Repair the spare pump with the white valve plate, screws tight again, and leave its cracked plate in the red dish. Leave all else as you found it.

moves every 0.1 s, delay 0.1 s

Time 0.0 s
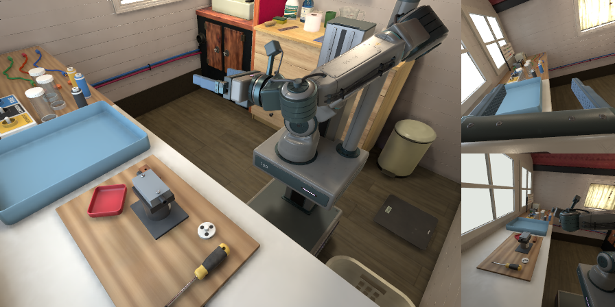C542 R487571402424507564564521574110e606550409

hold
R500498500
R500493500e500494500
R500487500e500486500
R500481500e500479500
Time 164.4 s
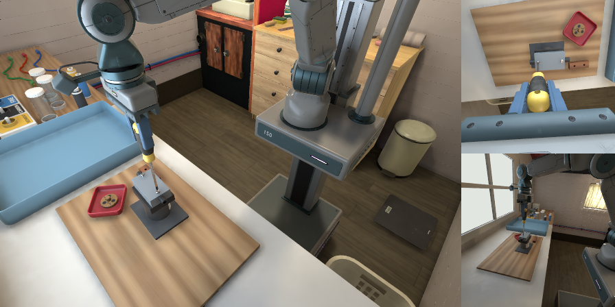C542 R455583351500600500422500563029e532513392

R499500500500441501500
R499500500500440501500
R500499500500441500500
R500500500500441500500
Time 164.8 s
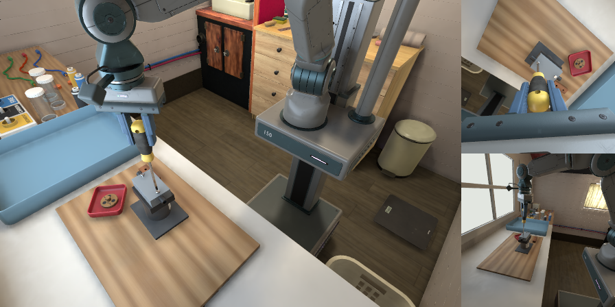C542 R455583351500600500401500487029e530512396

R499500500500441500500
R500500500500440500500
R500499500500440500500
R500499500500440500500
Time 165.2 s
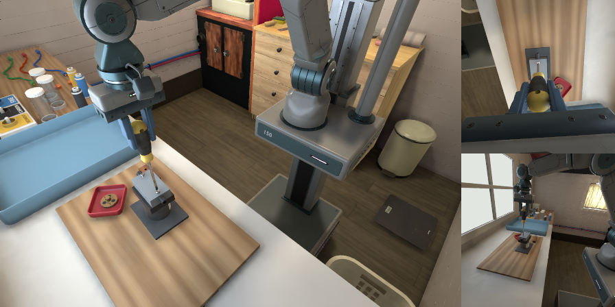C542 R455583351500600500443500418029e527511400

R500500500500441500500
R500500499500441500500
R500500499500440500500
R500499500500440501500
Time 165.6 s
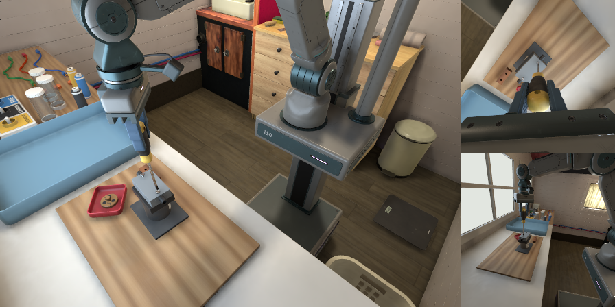C542 R455583350500600500523500403029e524511403

R501500500500440501500
R501500500500441500500
R501500500500441500500
R500500500500440500500
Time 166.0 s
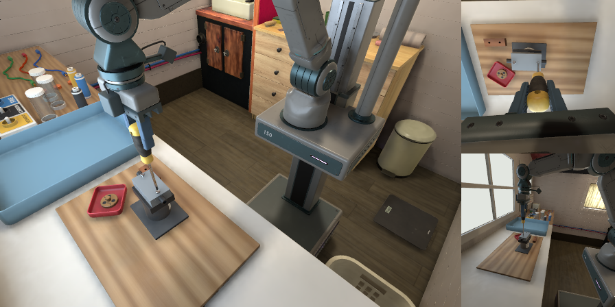C542 R455583350500600500588500452029e521510407

R501499500500440501500
R500500500500440501500
R500500501500441500500
R500500501500441500500
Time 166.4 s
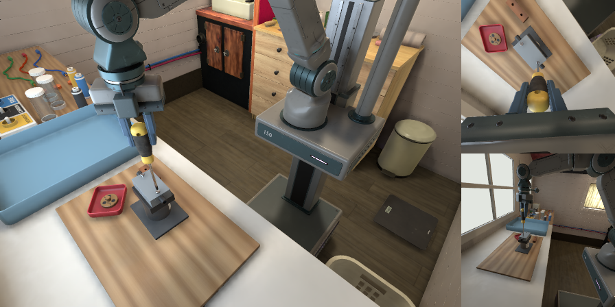C542 R455583350500600500594500533029e519510410

R500499500500440501500
R501500500500440501500
R501500501500440500500
R500500501500441500500
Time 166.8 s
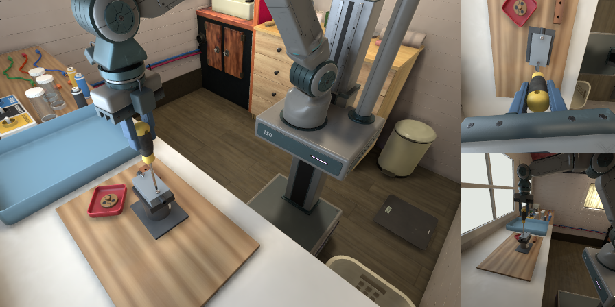C542 R455583350500600500538500592029e516511413

R499500501500441500500
R500500500500442501500
R500500500500449500500
R500499500500460500500
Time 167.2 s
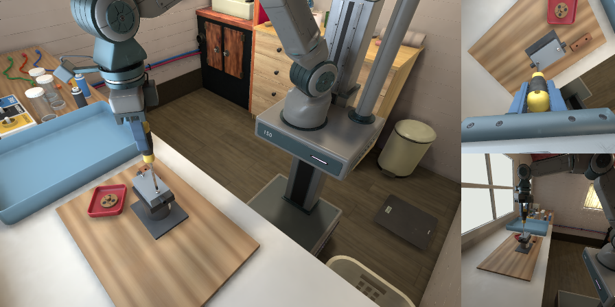C542 R455584351500600500459500591029e513512416

R500500500500477500500
hold
hold
hold
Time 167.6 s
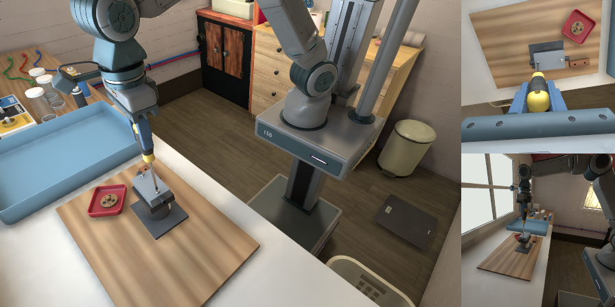C542 R455584351500600500435500576029e512512417

R500502500
R501504500
R501506500
R500506501501502500500
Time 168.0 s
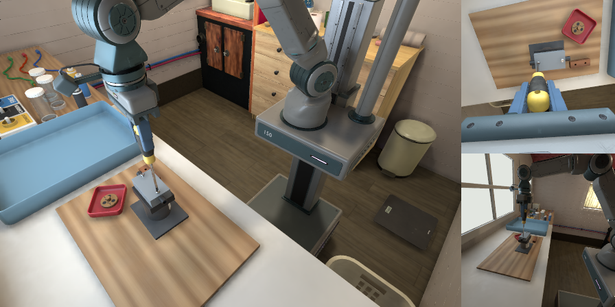C542 R455585351500600500435500576029e512512417

R500504500500513500500
R500503500500526500500
R500503500500541499500
R500503500500551499500
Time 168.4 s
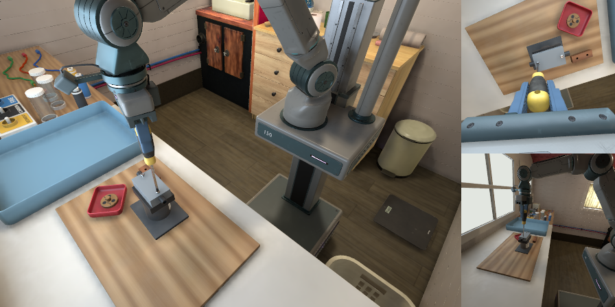C542 R455585351500600500463500593029e513511416

R500503500500556499500
R500503499500557500500
R500503499500557499500
R500503500500557499500
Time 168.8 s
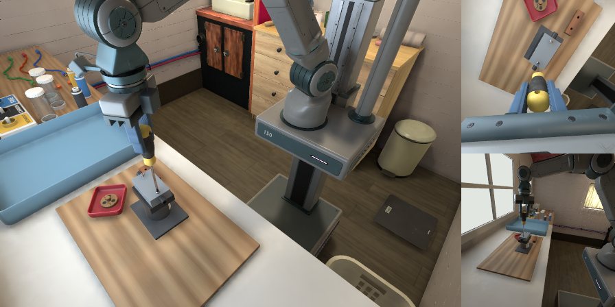C542 R455585350500600500539500592029e516511412

R500503500500557499500
R500503500500557500500
R500503499500557499500
R499503500500557499500
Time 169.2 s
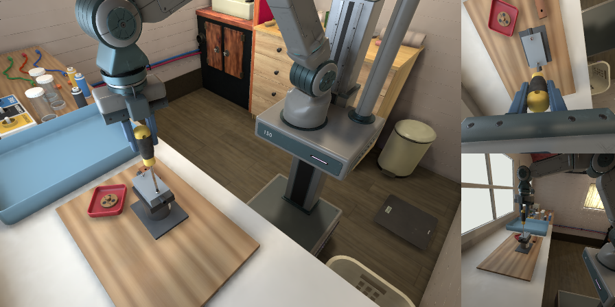C542 R455585350499600500593501537029e519510410

R499503500500557499500
R500503500500557499500
R500503500500557499500
R500503500500557499500
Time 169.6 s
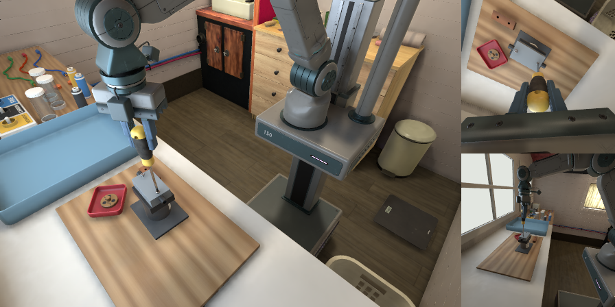C542 R455585350500600500592500461029e522510406

R500503500500557499500
R500503500500557499500
R500503500500557499500
R500503500500557499500
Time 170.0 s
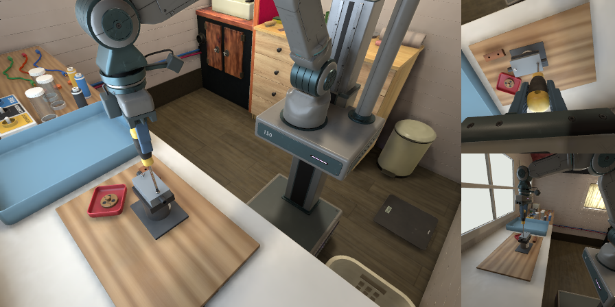C542 R455585350500600500537500407029e524510403

R500503500500557499500
R500503500500557499500
R500503501500557499500
R500503501500557499500
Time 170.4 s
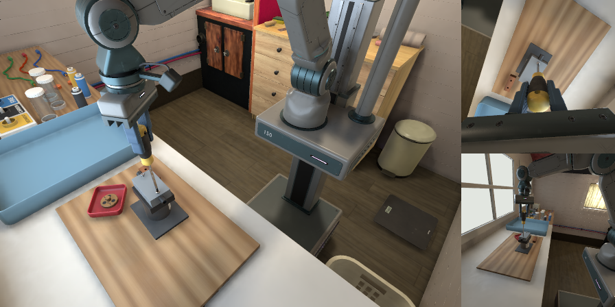C542 R455585351500600500460500408029e526511400

R501503501500557499500
R501503500500557499500
R501503500500557499500
R501503500500557499500
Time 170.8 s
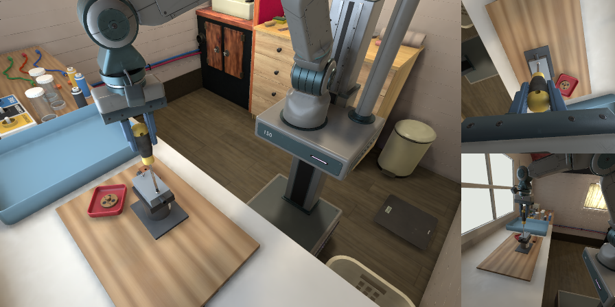C542 R455585351500600500407500464029e529512397

R501503500500557499500e509505486
R501503500500557499500
R501503499501557499500
R501503499501556499500
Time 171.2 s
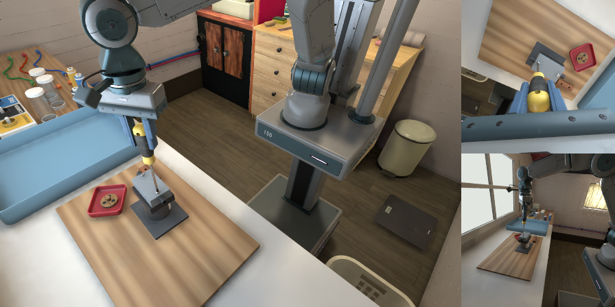C542 R455585351500600500409500540029e532513392

R501503500500549499500
R500503500500538500500
R500503500500522500500
hold
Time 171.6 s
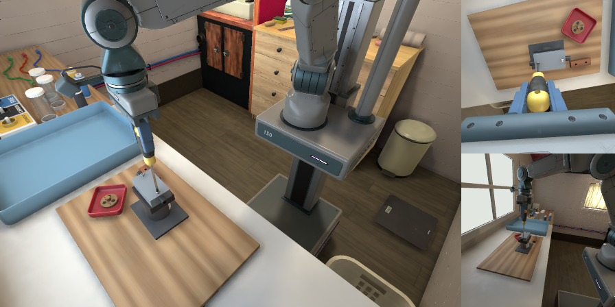C542 R455585351500600500442500581029e534515388

R500503500
R500503500500501499500
hold
hold
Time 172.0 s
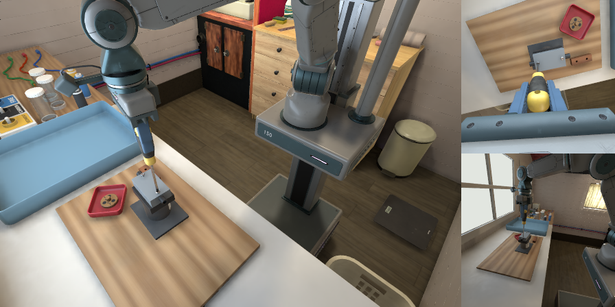C542 R455585351500600500443500582029e534515388

R500501500
R500499500
R500496500
R500493501500498500500
R500493501500487500500
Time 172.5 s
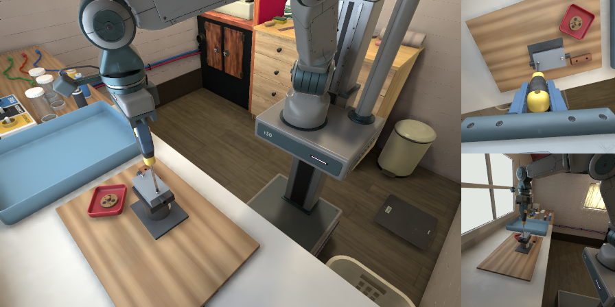C542 R455585351500600500443500582029e534515389

R500497501500474500500
R499500500500459500500
R500499500500450501500
R499499500500445501500
